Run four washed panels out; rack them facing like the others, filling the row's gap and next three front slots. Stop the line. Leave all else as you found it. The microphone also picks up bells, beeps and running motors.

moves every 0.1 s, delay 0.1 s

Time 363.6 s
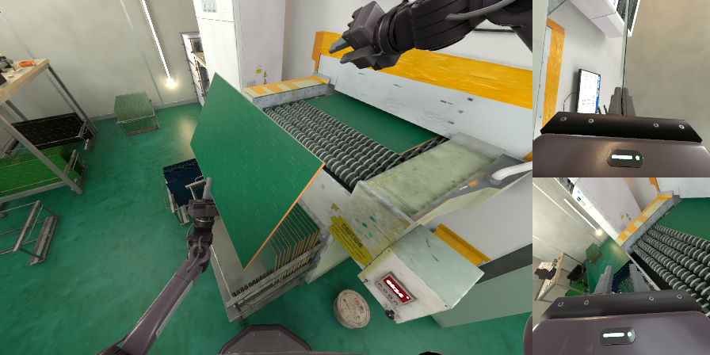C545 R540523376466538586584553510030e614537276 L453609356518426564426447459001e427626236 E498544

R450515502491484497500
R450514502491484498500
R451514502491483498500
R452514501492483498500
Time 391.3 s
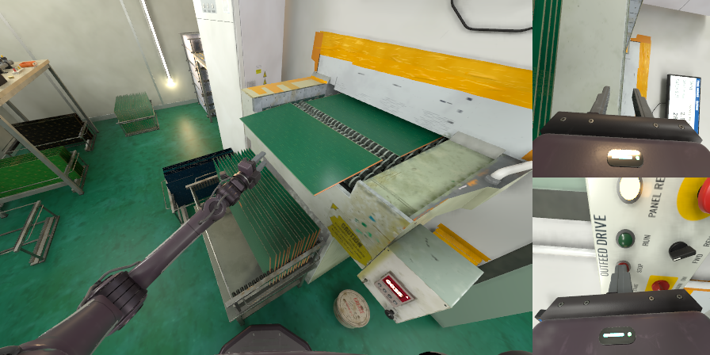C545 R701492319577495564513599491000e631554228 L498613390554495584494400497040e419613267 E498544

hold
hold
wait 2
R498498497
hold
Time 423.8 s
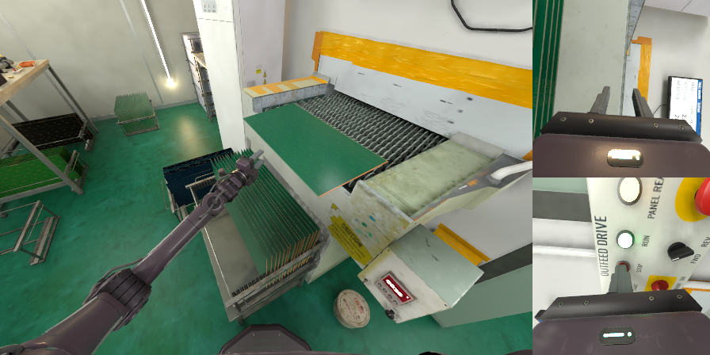C545 R702492319578496563513599491000e631555229 L496613394554495584495400498040e421612268 E498544

R503498502
R502499501500500500500
R502499501
hold
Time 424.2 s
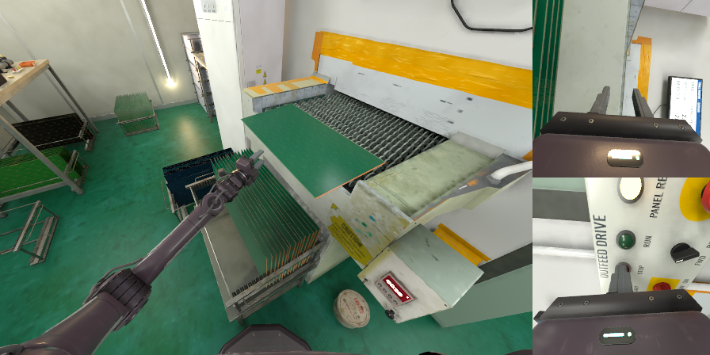C545 R703492320578495563513599491000e631555230 L496613394554495584495400498040e422612268 E498544

R496499496
R491499493
R493499493
hold
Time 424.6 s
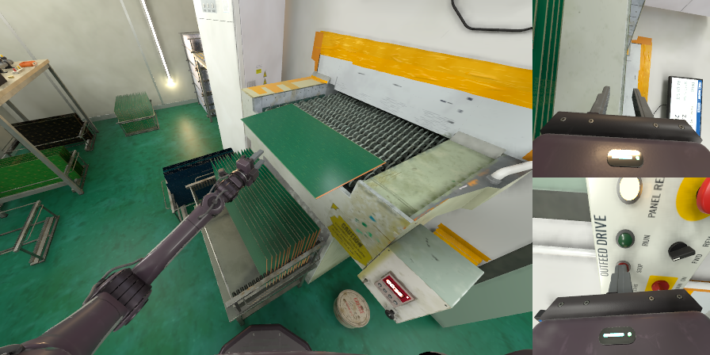C545 R701492319578495563513599491000e631555229 L496613394554495584495400498040e422612268 E498544

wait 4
R498498499
hold
hold
hold
L510495510501500499500
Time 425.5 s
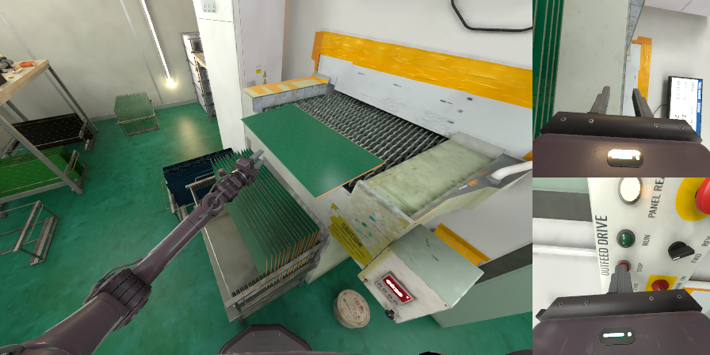C545 R701492319578495563513599491000e631556229 L496613394554495584495400498040e421612268 E498544

L521491521
L525491526
L521494526500500500460
L515496522
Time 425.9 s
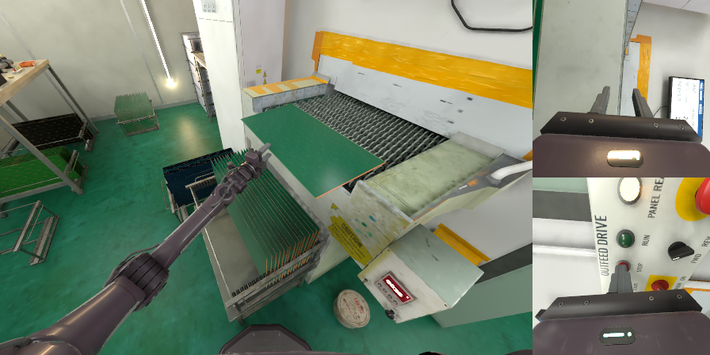C545 R701492319578495563513599491000e631555229 L504610403554494584494400497040e430609275 E498544

L511497517
L505498508
L501499501
hold
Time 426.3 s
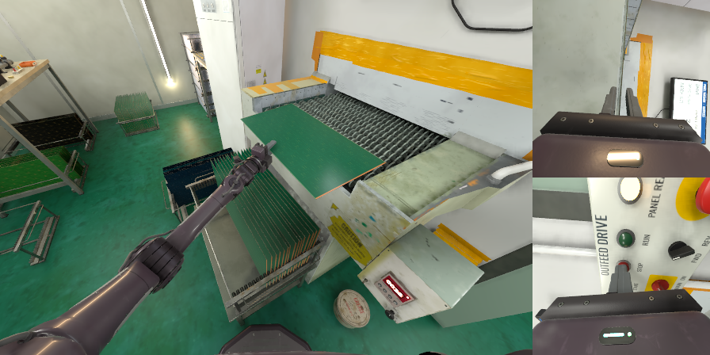C545 R701492318578495563513599491000e630555228 L509610409555494584494400497009e438604282 E498544

hold
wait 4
L498497499
hold
hold
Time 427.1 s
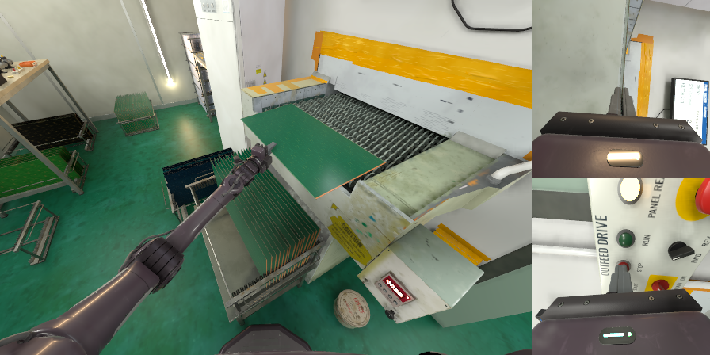C545 R701492318578495563513599491000e631556228 L509610409554495584495400497001e438604282 E498544

L499497499
hold
R495499497
R478501492499499499500 L498495498502499497500
R460502489498497497530 L497492498503499495500
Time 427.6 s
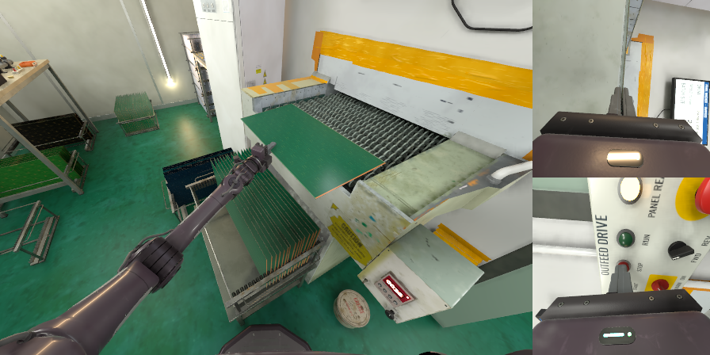C545 R700492318578495563513599491000e631556228 L508610409555495584495400497001e438604282 E498544

R450503501496494495500 L497487497505500492500
R448505516494491493500 L497482496507500489500
R448506525493490492500e500502503 L496484497507500488500
R449507527493490492500 L494486496507500487500
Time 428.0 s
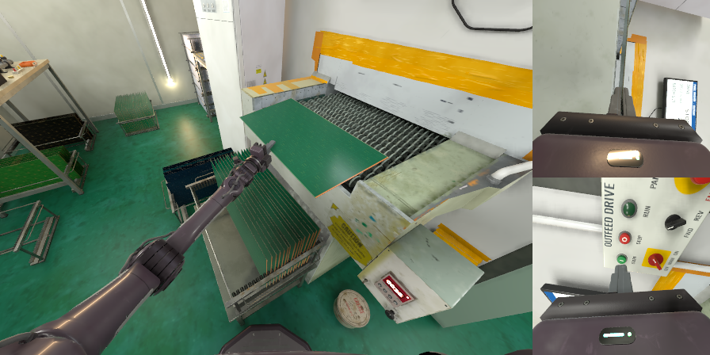C545 R681494320572493570522597487000e630559224 L508607409554487583487401492001e439605281 E498544

R448505526493490492500 L487487488507500485500
R447506526493489492500 L477489479508500484500
R447505524493489492500 L467494471508499485500
R447506524493490492500 L462499466508499487500
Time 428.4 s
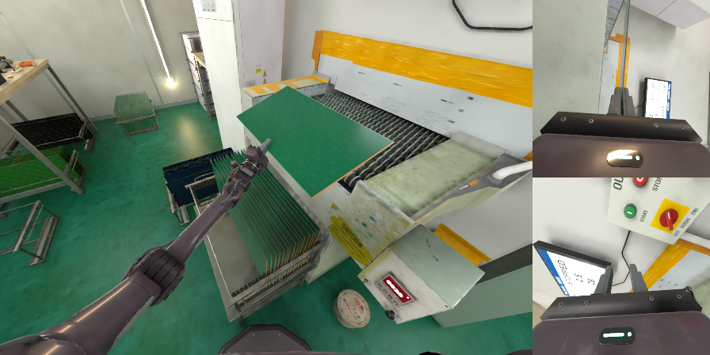C545 R658497332559493580536592482030e630558226 L502602404550469581469406483001e438609276 E498544

R448507525493490492500 L460501464508500487500
R448507526493490492500 L460501464507500486500
R449506525493490492500 L460501464507500486500
R449507525493490492500 L461501463508500486500
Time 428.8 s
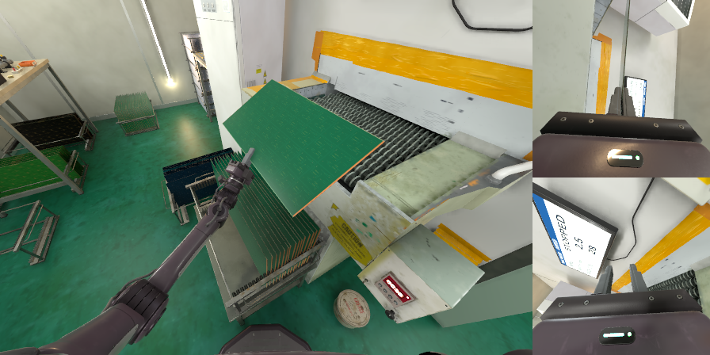C545 R636500344546496589550584479030e631553231 L485604389543453577453415475001e430618262 E498544

R448507524493490491500 L461502462508499486500
R447508524493489492500 L461503462507499486500
R447508522493489493500e495483522 L461503462508500486500
R447508521493488493500e494481522 L462503462508500486500
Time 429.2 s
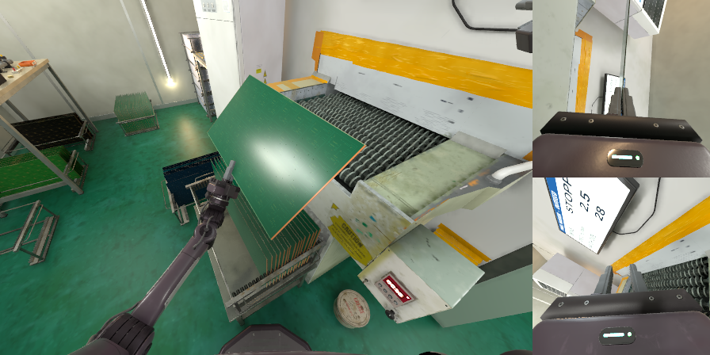C545 R616504354533500594562575478030e630547240 L471605375534440573440427467001e427624247 E498544

R446508519493487493500e493483522 L466503464507499486500
R446511518492487493500e491483524 L472503469506499488500
R445512517492486494500e490484524 L484501482504500492500
R444512515492485494500e489485523 L494500495
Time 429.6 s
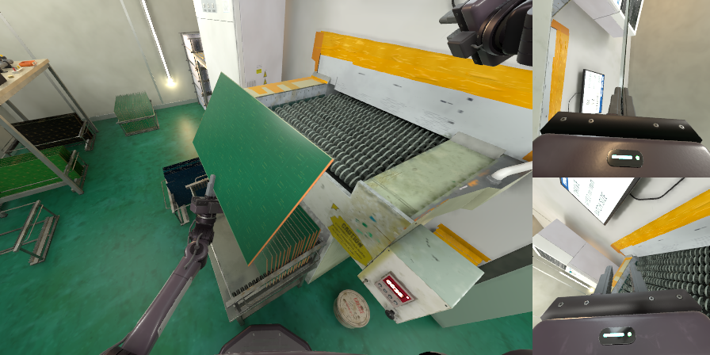C545 R590509365513510599574565484030e627539250 L454608357520426564427445460001e429627235 E498544

R444514513492484495500e488486523
R444513511492484496500e487486522
R446513508491484496500
R447514506491483496500
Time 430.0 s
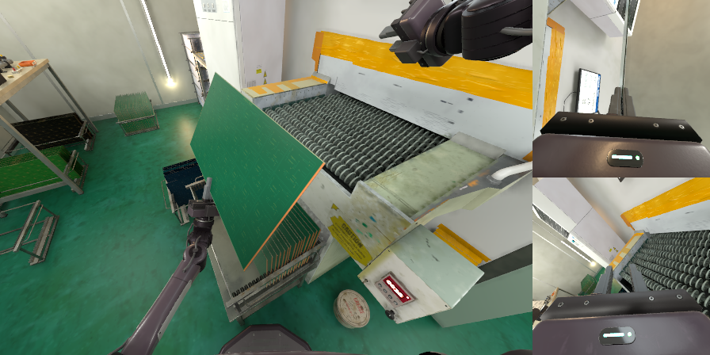C545 R566516372491522597582557494030e622533260 L453609356519426564426446459001e430627234 E498544

R448515504491483497500
R450515503491483497500
R450515502491483498500
R450514502491484498500e479490522
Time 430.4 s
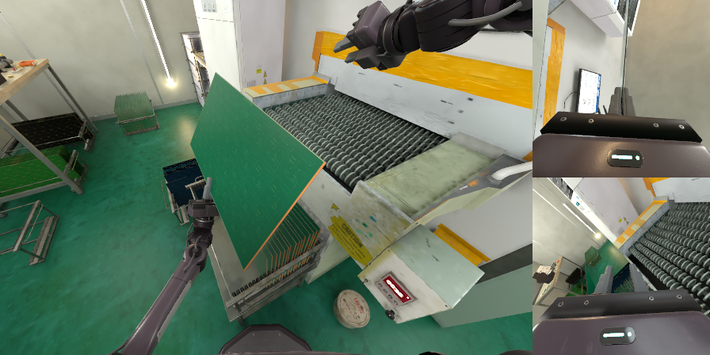C545 R543523375469537588585553508030e615528270 L453608356519426564426446459001e430627234 E498544

R450514502492484497500
R450513502492483497500
R451515502491483498500
R451515501491483498500
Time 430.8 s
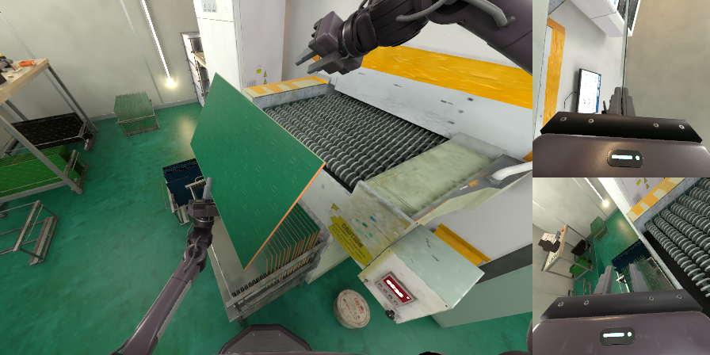C545 R521529377450549572583552522030e605524280 L453608356519426564426446459001e430627234 E498544

R451515501491483498500
R453514501491484498500
R460512500493486498500
R468508499495489498500
